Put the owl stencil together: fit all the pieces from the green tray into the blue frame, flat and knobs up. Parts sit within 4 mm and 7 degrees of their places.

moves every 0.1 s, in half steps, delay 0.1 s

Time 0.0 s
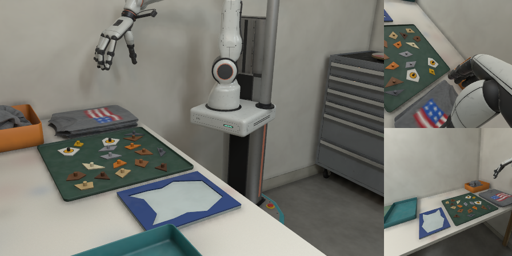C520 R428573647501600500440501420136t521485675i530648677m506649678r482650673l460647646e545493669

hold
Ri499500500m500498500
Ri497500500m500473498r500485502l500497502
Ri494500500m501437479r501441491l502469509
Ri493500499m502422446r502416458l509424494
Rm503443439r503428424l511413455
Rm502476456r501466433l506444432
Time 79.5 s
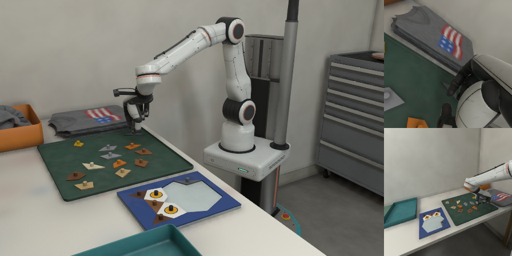C520 R445632602499600504460496591006t524547654i525587657m509561605r486557594l470556584e541535631

R497520563502514500500
R501516539502508500500
R502510517504504501500
R501504504
hold
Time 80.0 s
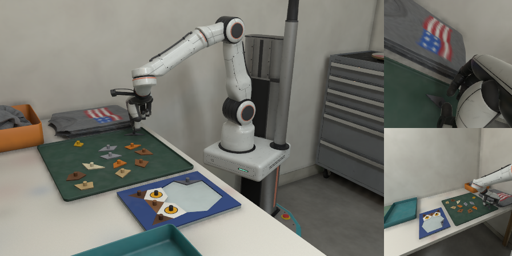C520 R444637617499600505471495595006t524547654i525587657m509561605r486557594l470556584e541535633

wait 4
R502500500
hold
hold
hold
R500506500
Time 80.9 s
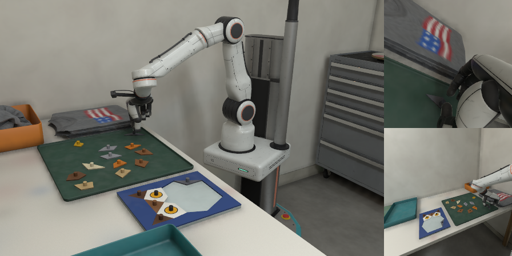C520 R444637617499600506471494595006t524547654i525587657m509561605r486557594l470556584e541535633

R500514500
R500518500
R500516500t500502500i500497500
R500510500t501504500i501495500
R502506500
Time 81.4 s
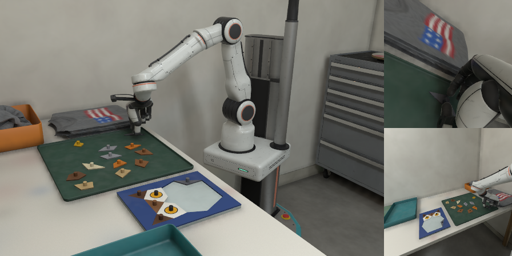C520 R444641617499600506471494595004t524548654i525586657m509561605r486557594l470556584e539536632

Rt500503501i500495500
R500500500t500503501i500495500
Rt500498501i500499500
Rt500500499i500498498m500500499r500500499l500500499
Rt501502497i501497497m500500496r500500496l500500496
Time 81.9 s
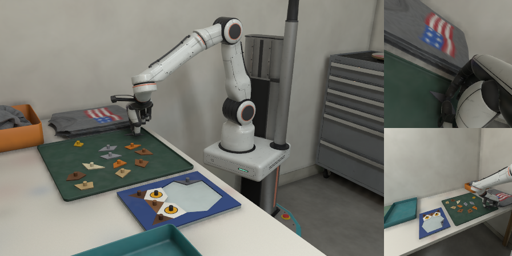C520 R444642617499600506471494595000t524550655i526581657m509561605r486557594l470556584e539536632

R502502500m500499495l501500496
Rt500504498i500497499m500500495r500500496l501501496
Rt500503500m500500495r500500496l501501496
Rm500500495r500500496
Rm500500496r499501496l500501497
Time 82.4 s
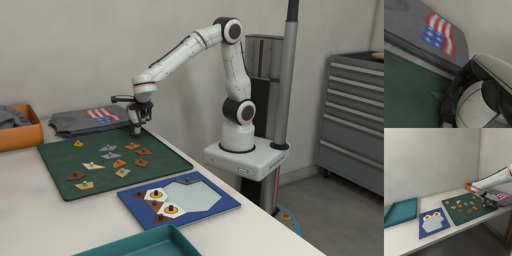C520 R444642616499600506471494595000t525551654i526580656m509561598r486557587l470557578e539536632

R500498500t500503499m500500496r499501496l500501497
R500490502
R500482500i500496499m500501497r500501497l500501498
R501470496
R500460490500498500500
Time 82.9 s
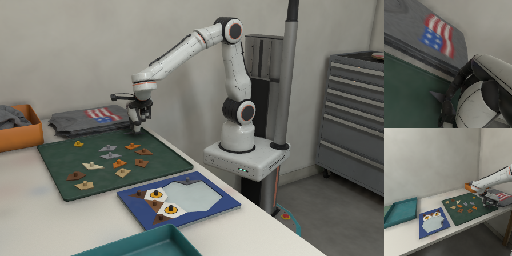C520 R444639616499600506471494595000t524551654i526580657m509562593r486558582l469558575e539535632

R498460475500494500500m500501499r499502499
R496466456500492500500
R495476429500488500500
R496486408500484500500
R502496398498482500500
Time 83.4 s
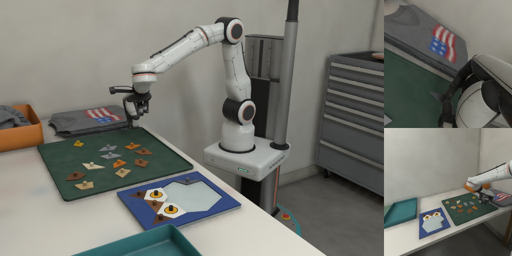C520 R443631603498600506463494593000t524551654i526580657m509563591r485560581l469559574e540536631

R508498393498480500500
R512500390498478500500
R517500389498480500500
R525500389498480500500
R531498388496480501500
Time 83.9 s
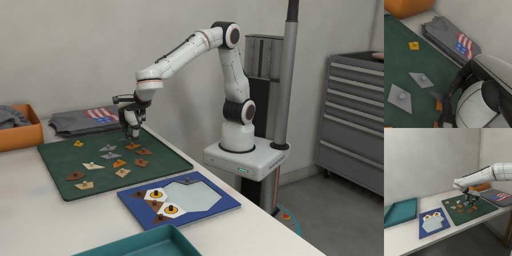C520 R446630573497600507447493585000t524551654i526580657m509563591r485560581l469559574e535539620

R538498388496480501500
R542500387498480500500
R547500390498480500500
R556500390496480499500
R563498392496478499500
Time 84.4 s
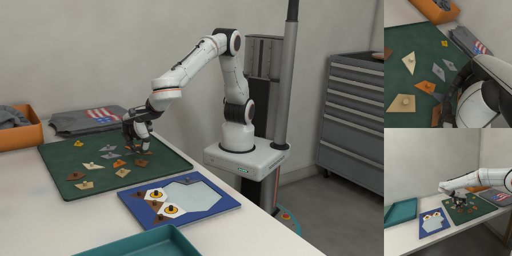C520 R457630542496600506432493573000t524551654i526580657m509563591r485560581l469559574e535544606

R569498395496478499500
R575500397496480499500
R580500400498480500500
R586498400498480500500
R591500405496480499500
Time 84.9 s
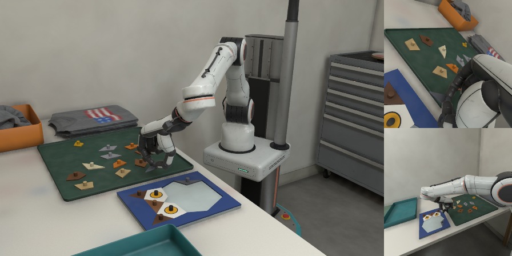C520 R477630513495600505420493559000t524551654i526580657m509563591r485560581l469559574e540551593

R598502409497480497500
R601504415499480498500
R606510419498480500500
R604514427496482499500
R588514443497484497500
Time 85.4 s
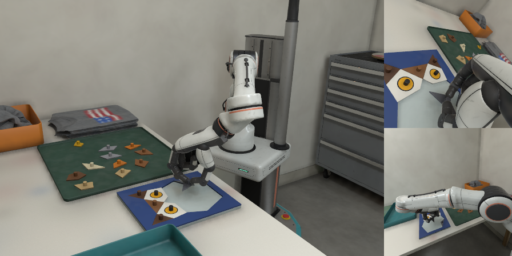C520 R504632488494600504410493543000t524551654i526580657m509563591r485560581l469559574e550560580

R563514462499488498500
R538510478
R519506490496496499500
hold
hold
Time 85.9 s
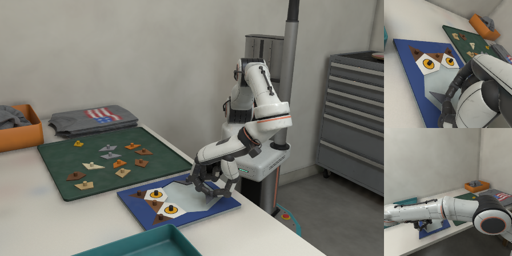C520 R517635480494600503407493536000t524551654i526580657m509563591r485560581l469559574e556566574

hold
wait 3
R499498504
hold
hold
hold
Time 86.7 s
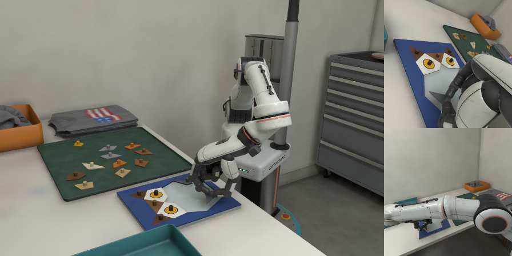C520 R517635480494600502407494536000t524551654i526580657m509563591r485560581l469559574e556565575

R499506504
R499514506
R499516506
R499514504
R499512504
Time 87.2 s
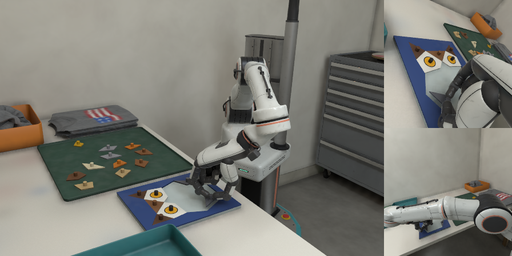C520 R517638481494600502407494536000t524551654i526580657m509563591r485560581l469559574e556565575

R499510504
R501504502
R504500501
R504498499
R504498501
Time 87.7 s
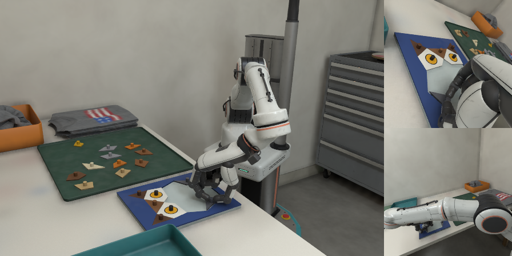C520 R517641481494600502407494536000t524551654i526580657m509563591r485560581l469559574e556565575

R501500502
hold
hold
R500498502500498500500
R500500500
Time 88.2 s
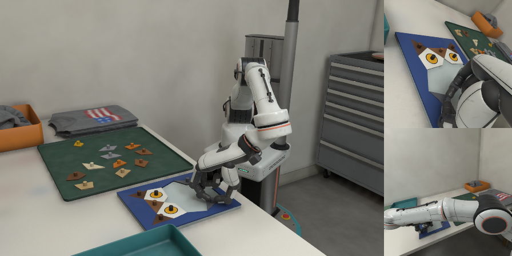C520 R518641480494600502407494536000t524551654i526580657m509563591r485560581l469559574e556565575

hold
Rt501503499i501498499
Rt500501500i500499500
R500498502t500499500i500501500
Rt500498500
R500498502t500498500i500502500
Rt500497500i499503500
R499494504t500496500i499504500
R499488504t500498500
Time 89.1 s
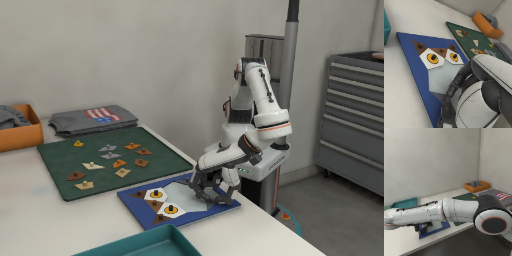C520 R518641480494600502407494536003t524549654i526582657m509563591r485560581l469559574e556566575

R499480504i500503500m500499505r500499502l500499502
R495472505m500499508l499500504
R487464509500504500500m500500509r501498509l500498507
R468462523500512500500m500500508l501499505
R446466536500520500500m500499505r500500505
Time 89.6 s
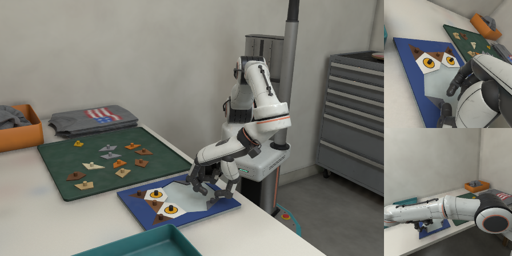C520 R516635481494600502407494537007t524547654i525587657m509562599r486558585l468558578e556564576

R421478555500528498500m500500503r500500503l501500502
R402488571500536498500m500500502r500500503l500500502
R393494585500542500500r500500503
R395498594502544500500r500500502l500499502
R400500597502544500500l501499501
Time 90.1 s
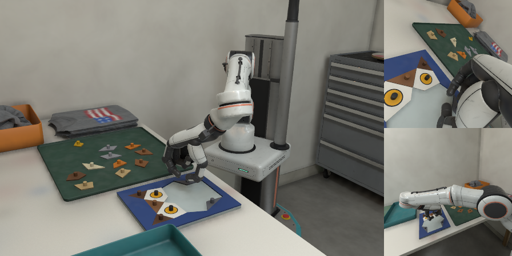C520 R494630497496600502422495562006t524547654i525587657m509562604r486557593l469557583e546560580

R408500599502544500500l501499501
R415498605504544501500
R420498608504544501500
R426500610502544500500
R432500611502544500500
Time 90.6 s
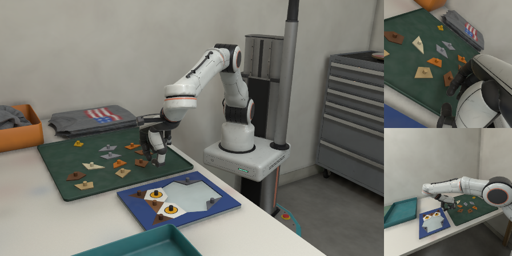C520 R470630524497600504453495588006t524547654i525587657m509562605r486557594l470556584e533556589

R440500613504544499500
R445500614504544499500
R451504616502544500500
R460508614502542500500
R466514613504542499500
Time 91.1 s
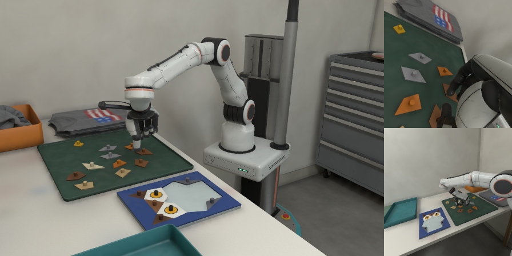C520 R454630555500600504493496600006t524547654i525587657m509562605r486557594l470556584e524551600

R475518603504540499500
R484522585502532500500
R489520563502524500500
R495514538502514499500
R498510518502506499500
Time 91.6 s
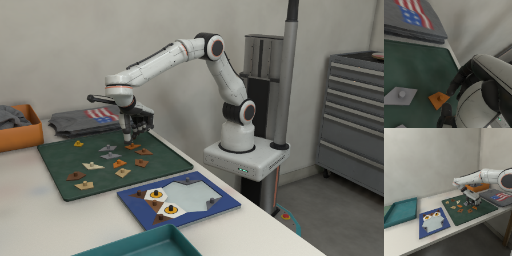C520 R448635580501600505526495596006t524547654i525587657m509562605r486557594l470556584e519549610

R500506508502502500500
hold
hold
hold
hold
hold
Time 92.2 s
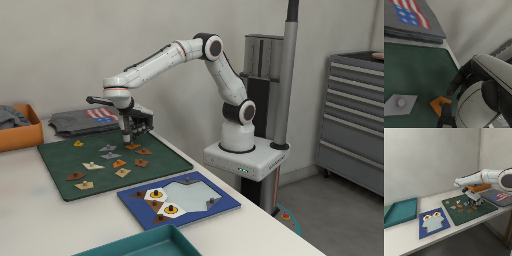C520 R447637582502600506529494596006t524547654i525587657m509562605r486557594l470556584e518549610

R502498500
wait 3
R501506502
R501514502
R502516500
R502514500t500503500i500497499
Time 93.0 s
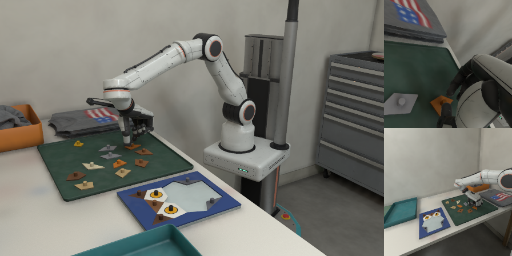C520 R447639582502600506529494596006t524547654i525587657m509562605r486557594l470556584e518549610

R501512502t500505500i500495500
R501508502i500495500
Rt500503500i500495500m499500501
Rt500503500i501495500
Rt500498500i500499499
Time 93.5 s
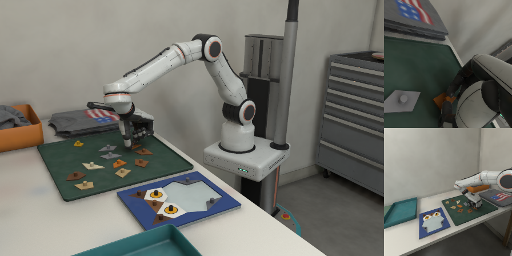C520 R447642582502600506529494596000t524551655i525582657m509561605r486557594l470556584e517550609

Rt501500499i501498498m500500498r500500498l500500499
Rt501502498i501497497m500500495r500500496l501500496
R500500502t500504498
Ri500497499m500500495r500500496l501501496
R502500500t500503499m500500496r500500496l501501496
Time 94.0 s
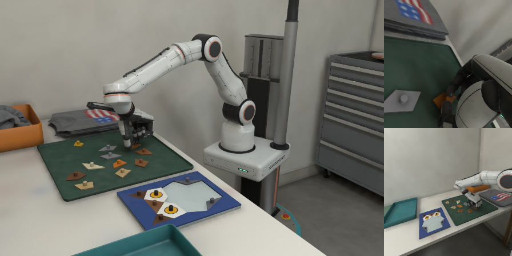C520 R447642582502600506529494596000t524551654i526581656m509561601r486557590l470556581e517550609

Rm500500496r500500496
Rm500500496r499501496l500501497
R501496502m500500496r499501496l500501497
R501490502
R501480502m500501497r500501497l500501498
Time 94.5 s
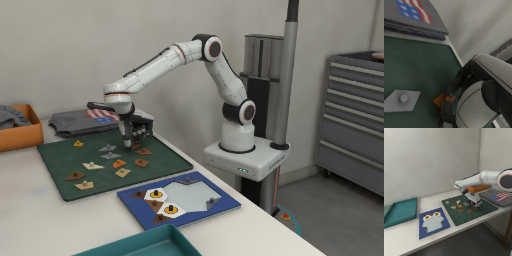C520 R448642582502600506529494596000t524551654i526580656m509562594r486558584l470558575e517550609

R502468499500498500500
R504460493500494500500t501503499m500502498r500502499
R507460479500482500500
R512464466502468500500
R521476447502452500500
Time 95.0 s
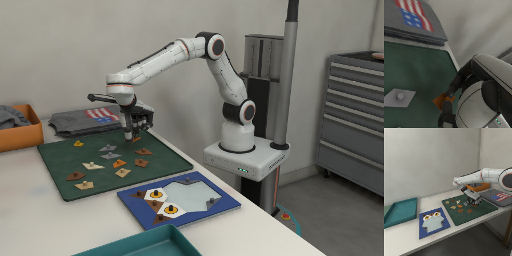C520 R448633579502600506519494598000t524551654i526580656m509564591r486559582l469559574e520548610

R528486435500440500500
R534494428500434502500
R537496425498432501500
R541498424498430501500
R545498425498428501500
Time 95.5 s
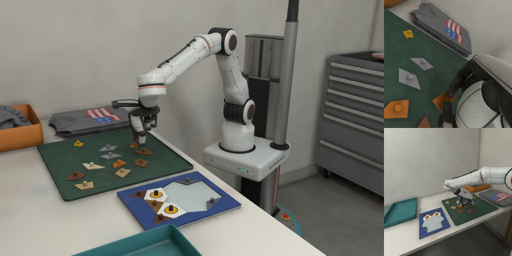C520 R456630560498600506460494592000t524551654i526580656m509564591r486560582l469559574e532544609

R549498427498428500500
R552496428496428499500
R554498431496430501500
R558498430496428501500
R559498434496430499500
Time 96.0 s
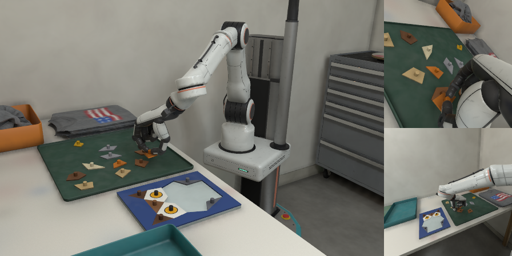C520 R470630539495600505411493545000t524551654i526580656m509564591r486560582l469559574e544539615

R561496435496430499500
R565496438496430499500
R568498440496430499500
R570502441494428499500
R571504443495428497500
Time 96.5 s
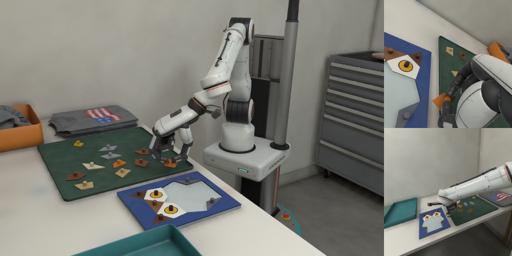C520 R487630521494600502402494480000t524551654i526580656m509564591r486560582l469559574e551535624

R572508448497432497500
R569512453497436497500
R556514464495448497500
R541512475495462497500
R526510486495476497500
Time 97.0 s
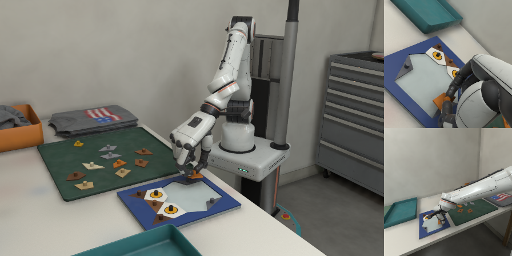C520 R505634507495600499430495429000t525551654i526580656m509564591r486560582l469559574e553534629

R512508495497490497500
hold
hold
hold
R500498502498500500500
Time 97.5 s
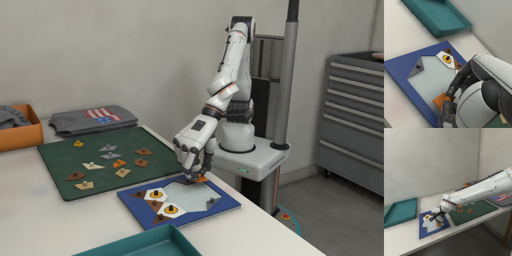C520 R508636506496600497435495424000t525551654i526580656m509564591r486560582l469559574e553534629

hold
R500504502500498500500
R498510501
R497516503500498500500
R499516504500496500500
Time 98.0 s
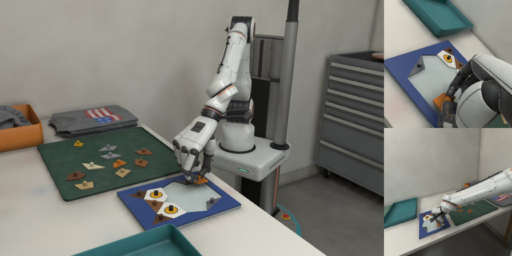C520 R507637506496600497436495423000t525551654i526580656m509564591r486560582l469559574e553534629

R500514502
R500512502
R499508504
R501502506
R501500506
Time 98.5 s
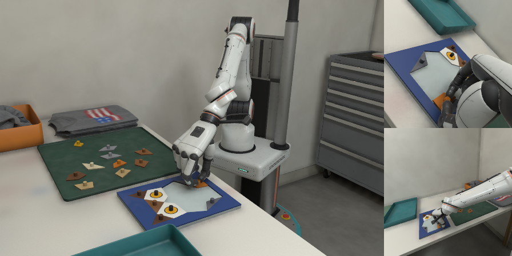C520 R507641506496600497437495422000t525551654i526580656m509564591r486560582l469559574e552535627

R501498506
R501498506
R501500504
hold
hold
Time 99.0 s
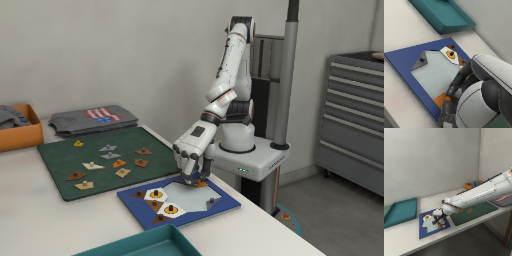C520 R507641507496600497437495422000t525551654i526580656m509564591r486560582l469559574e553534628

hold
R500498502t500502500i500499500
R500496502t500499500i500499500
Ri500501500
Rt500498500i500502500
Rt500498500i500503500
R500494502t500497500i499503500
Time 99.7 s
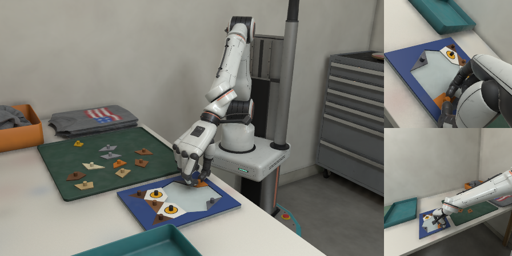C520 R507641507496600497437495422002t524550654i526582657m509564591r486560582l469559574e553534628

R500488502t500498500i499503500m500499503r500499502l500499502
R500482502m500499507
R495472503m500498510r500496505l501496505
R489464503500502500500i500501500m500497506r500496505l501497505
R471464509500506500500m500498505r500497505l501497505
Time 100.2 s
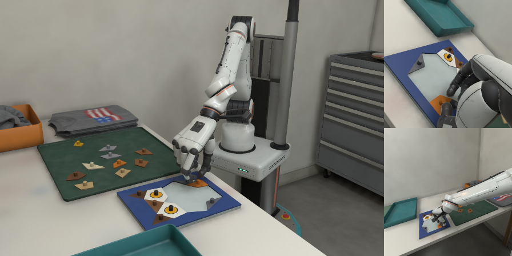C520 R507636507496600497437495422005t524547654i525586657m509562599r486557586l469556578e553534630

R449470516500510500500m500500503r500500503l501500502
R424478525500516500500m500500503r500500502l501500503
R408488533500520500500m500501503r500501502
R397494541500520500500r500501502
R394498546500522502500m500502502r500501502l500501502
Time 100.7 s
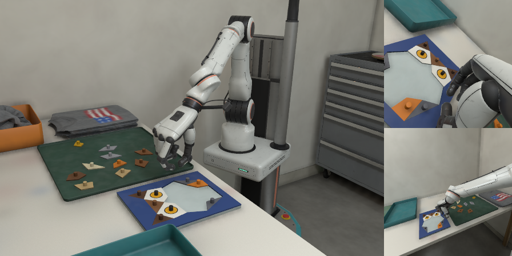C520 R488630513497600497427495432005t524547654i525587657m509560604r486555591l470554583e552534631

R392500554500524502500r500501502
R396500557500524502500
R396502563501522502500
R401508567501522502500
R407514570501522502500
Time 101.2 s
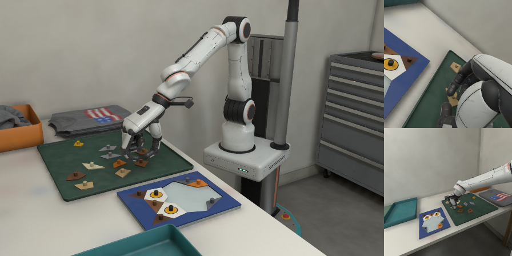C520 R459631529497600498415496448006t524547654i525587657m509562605r486557593l470555584e547535630

R413520569501522502500
R430520559501518504500
R450520545501514504500
R473516526501508502500
R488512514
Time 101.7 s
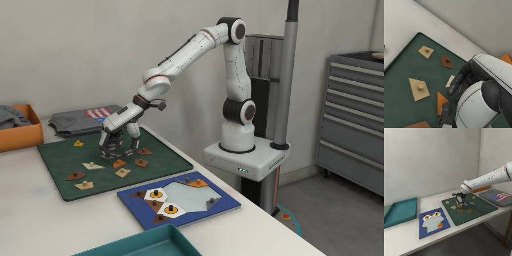C520 R441636544496600498407496463006t524547654i525587657m509562605r486557593l470555585e542536629

R497504505
hold
hold
R502500500
hold
